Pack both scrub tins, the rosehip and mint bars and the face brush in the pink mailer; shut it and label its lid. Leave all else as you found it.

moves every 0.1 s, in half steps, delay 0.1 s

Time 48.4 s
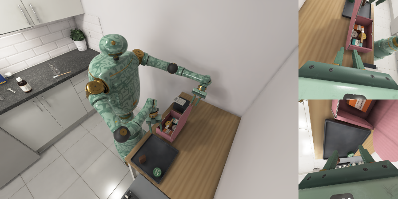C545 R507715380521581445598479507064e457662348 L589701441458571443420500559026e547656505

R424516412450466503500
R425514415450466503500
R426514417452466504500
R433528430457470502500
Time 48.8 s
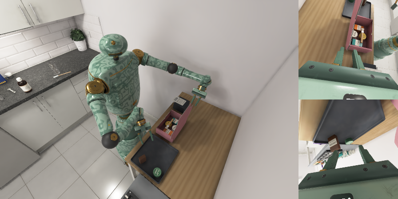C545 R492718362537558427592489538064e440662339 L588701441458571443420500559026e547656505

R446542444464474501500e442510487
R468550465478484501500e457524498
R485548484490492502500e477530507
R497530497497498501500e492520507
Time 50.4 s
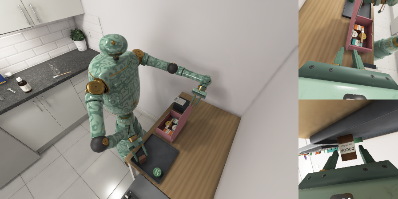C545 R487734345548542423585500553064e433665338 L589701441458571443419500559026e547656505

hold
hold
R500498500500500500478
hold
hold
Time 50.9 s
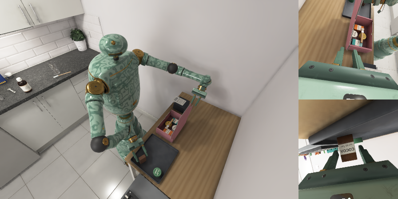C545 R487734345548542423585500553045e433665338 L588701441458571443419500559026e547656505

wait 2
R499500502500500500494
R500496500502500501500
R503492499508498506500e486486491
R506486496516496514500e481470484
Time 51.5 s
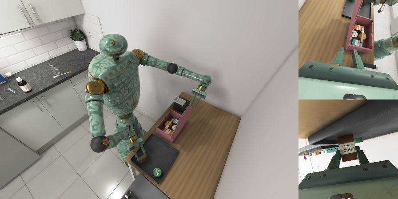C545 R487734345547545424585500553045e432664338 L589701441458571443420500559026e547656505

R511486494522496519500
R514488493525496522500
R514494493527494523500
R511498494529494524500
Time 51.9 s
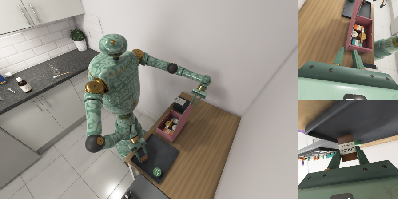C545 R490732343541564435582504556045e430654334 L588701441458571443420500559026e547656505

R511500494529496522500
R513500495528496522500
R513500495527494523500
R511500494527494523500
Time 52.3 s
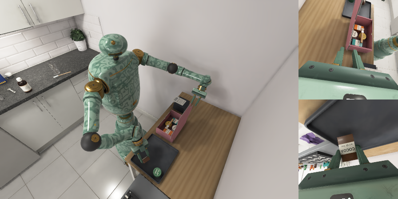C545 R492732342531582452579506560045e429646332 L588701441458571443420500559026e547656505

R511502494527496523500
R511504494528496522500
R511504496529494522500
R509506495529494524500
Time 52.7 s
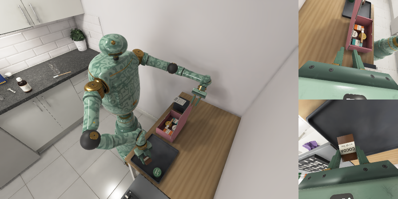C545 R495733341517594471576506564045e431641332 L588701441458571443419500559026e547656505

R509506495527494523500e532484506
R508508497527496523500e532494508
R508508497527496523500e529502509
R503510497527494523500e534510511
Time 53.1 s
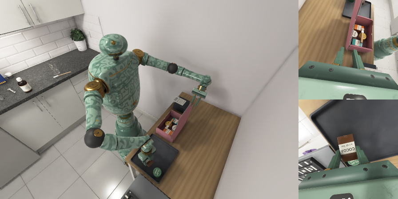C545 R497735340501600491573506568045e437640333 L589701441458571443420500559026e547656505

R503510499527494523500
R504512500527496523500
R504512500527496523500
R502516501528494522500
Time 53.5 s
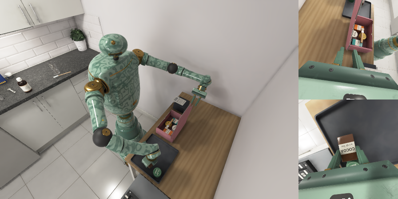C545 R498738339484598510570504572045e446645337 L588701441458571443419500559026e547656505

R499520502526494521500
R499522502522496519500
R500518500517498516500
R500512500511498509500
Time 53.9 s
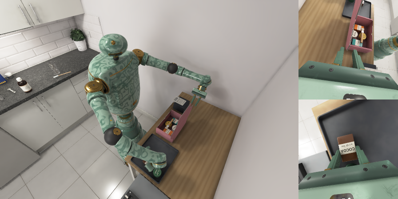C545 R498742340470592526567501574045e455654344 L589701441458571443419500559026e547656505

R499504502
R499500502502500501500
hold
hold
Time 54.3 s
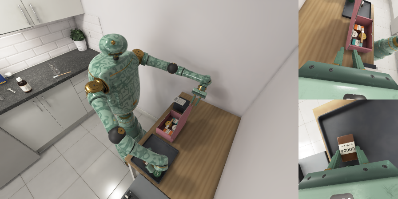C545 R498743340469591528566500575045e457656346 L588701441458571443420500559026e547656505

hold
R498498499500500500510
hold
hold
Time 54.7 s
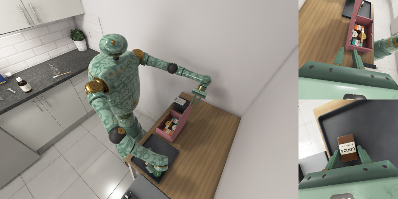C545 R498743340469591528566500575055e457656346 L588701441458571443420500559026e547656505

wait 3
R500488500
R500464500
R503436503500506500500
R507416510502514501500
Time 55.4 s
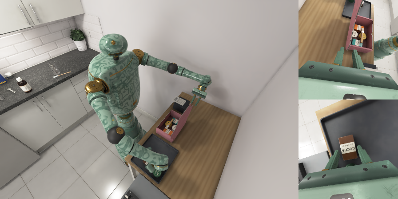C545 R498736340469591528568500574055e455651343 L589701441458571443420500559026e547656505

R515408516502528501500
R524406524504546502500
R530404529506556501500
R535404529506560501500
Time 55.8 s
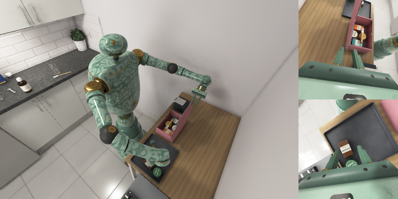C545 R503717344478590538586499551055e449640338 L588701441458571443420500559026e547656505

R537406530504560500500
R540416534504560500500e471470487
R544426538506560501500e480478491
R552444544506560501500
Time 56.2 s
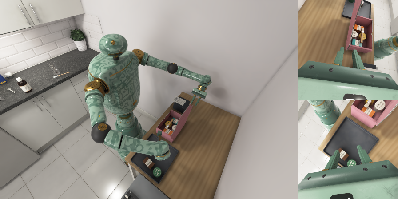C545 R511699351497589546599498510055e444633335 L588701441458571443419500559026e547656505

R562460553506560501500
R567478560504558500500
R571490561504556500500
R573496560505554498500e531486514
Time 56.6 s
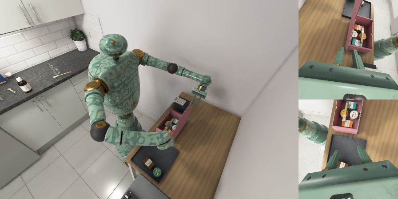C545 R525693363516588545595499468055e446630336 L588701441458571443420500559026e547656505

R567500555505550498500
R552498544503540499500
R533500528501526498500
R516500514501512498500
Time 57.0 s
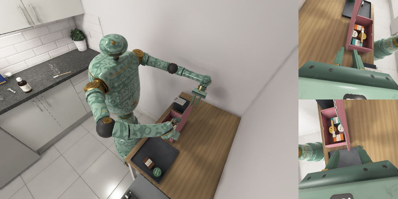C545 R537693372529587541581500442055e452627339 L589701441458571443419500559026e547656505

R503500503
R498500499500500500500
hold
R498506504500500500471 L495504496
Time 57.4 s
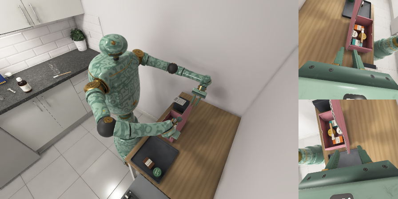C545 R537694372530586541580500441055e452627339 L588701441458571443420500559026e547656505

R497518512 L489514486
R501532518 L482522476
R506538520 L480528471
R510538520 L481528474
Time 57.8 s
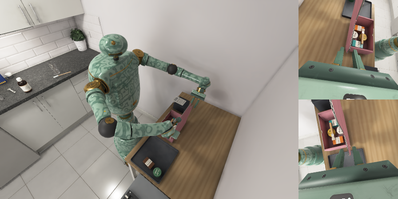C545 R538699375530586541581500441026e454630340 L586705437458571443420500559026e546659504

R510534516 L482524476
R508526512 L486516483
L493508490
hold
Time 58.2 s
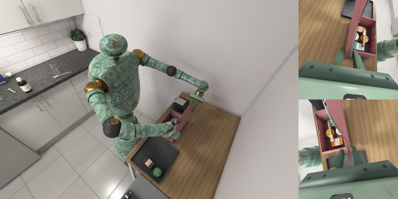C545 R539705378530586541581500441026e457633342 L583709433458571443420500559026e545661502

R500498500
hold
hold
R499498502500500500497 L497498501500500500497
R497498501500502500497 L497498501500498500497
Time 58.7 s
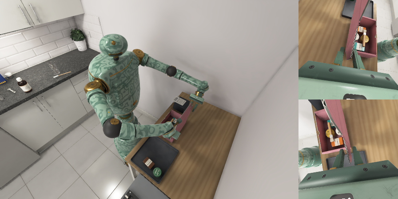C545 R540705378530586541580500441024e457633342 L583709433458571443420500559025e545661502

R497498501500508500497e498488499 L497500503500492500497
R497498503500516500500e498482499 L496500505500484500497
R495498506498526499497 L493498506498474499497
R492498507498534499500 L488498508498466499497
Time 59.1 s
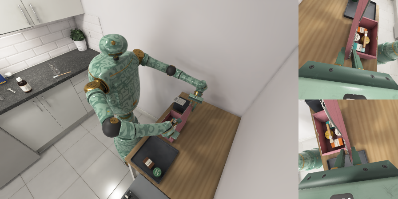C545 R539705378534587537573500432018e456629341 L582709433465571439413500550019e545665511

R489498510500542500497 L483498508500458500497
R491498511502548501500e501458507 L481498507500452500497e485510590
R491498514502550501497e505466509 L480498504498448499497e486502584
R491500516502552501500e508476510 L479498503498446499497
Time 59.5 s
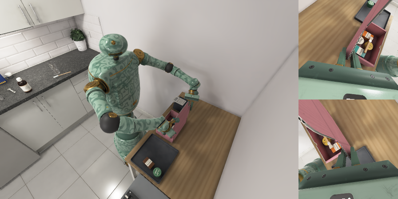C545 R537705380544587523547500412013e456621342 L579709435487571431402500518014e542667530

R492500516500554500497e508496506 L478498501497446501497
R497500516500556500500e508518502 L478496496497446501497
R500498515501558498497e518516508 L477494492497446501500e494494517
R500498515501558498500 L478496490498446499497e490516507
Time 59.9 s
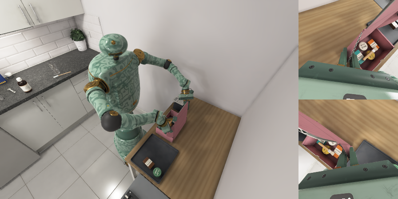C545 R536705383550587504509500400006e458622344 L575709435515571431402500479009e539666539

R501500516500556500497 L480498491500446500500
R504498515500556500500 L484496491498444499497
R503500517503556499500 L485498489498442499500
R503502517502554496500 L484496486496444500500
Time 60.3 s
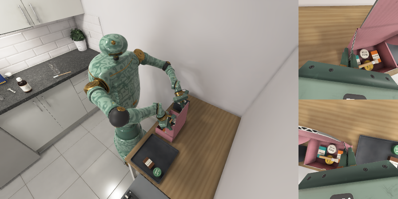C545 R537705386547587483469498405003e467621351 L571710433542571443419502442002e537674536

R502502519501552494500 L484498486492448498500
R503502521500548491506e542494548 L484498486491454496500
R501504522499538488500e538498546 L481500489488464492506
R496508522493528486500 L480502491485474489500e474536475
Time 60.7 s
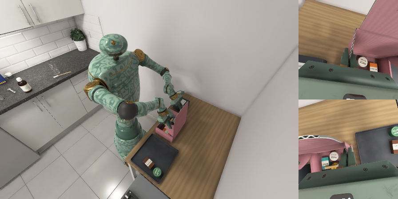C545 R537705389543583465437500422003e475620360 L569710432562566459444501417002e532684526

R487512523490518480500e527520532 L477506494482484483500e473530496
R483514523485510475500e523538522 L474508499480492477500e470526513
R480520524480502471500e518562513 L472514503477500474500e469524530
R478524523478496470500e513588506 L476516504477506469506e472516538
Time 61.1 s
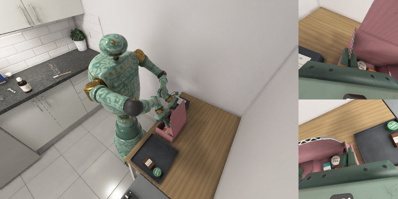C545 R533707392553570451430503429003e480626365 L566713433576549458454497411003e526690528

R478528523476490471500e486642483 L478518505478512468500e476512537
R480528519475488473500e462676473 L479520503480514467500e480508533
R483526514477490478506e453652483 L479518502485514471500
R487522509482492483500e463602498 L483514499489512477506
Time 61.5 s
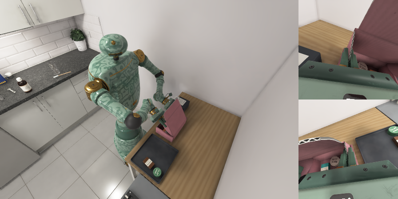C545 R529711395568548444435505424003e475656362 L563717436583524449448496414004e521692535

R491516509487494490500e477560503 L486512498491510485500
R497510507491494496500e486534502 L489508495497508492500
Re495514502
L493500492501506498500
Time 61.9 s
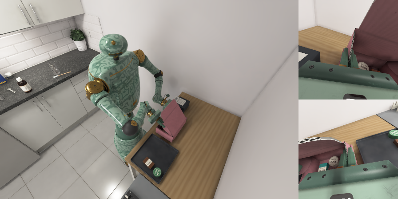C545 R528713396572541443437503423003e471665362 L562718436583516446446496416004e520693536

R500504504500498500500
hold
hold
R503504503499498502540
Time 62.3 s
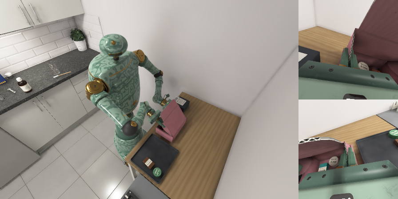C545 R528713396572540443436504423003e470666362 L562719437583515446446496416004e519693536

R503504503499498502540
R501502503499496502540
R498500499499498502513
R498500499
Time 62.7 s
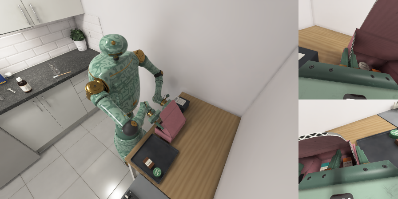C545 R528713396572540444437504422049e471665362 L561718435581516444444497417003e520693536

R498502499499500502500
R497500501501500503500
R483492512506500507500
R467482524509498513500e474528490
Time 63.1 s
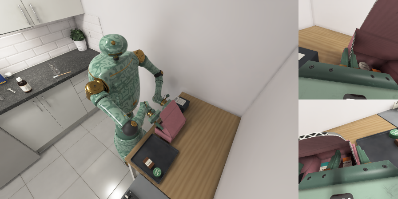C545 R527713397571543444437503422049e470666362 L561718435581516444444497417003e520693536

R454470527505492522500e460540486
R452458522496484527500e460538486
R462448511486474531500e477504478
R471442500476466533500e494468471
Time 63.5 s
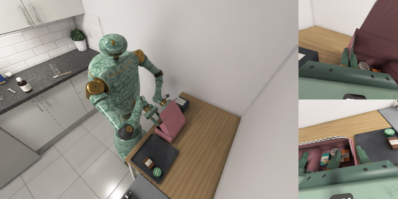C545 R518705402568555451447491416049e463671359 L561719435581516444444497417003e520693536

R475438493472462533500e503444469
R476440491472462533500
R476440491472462533500
R477440492472460533500e511406472
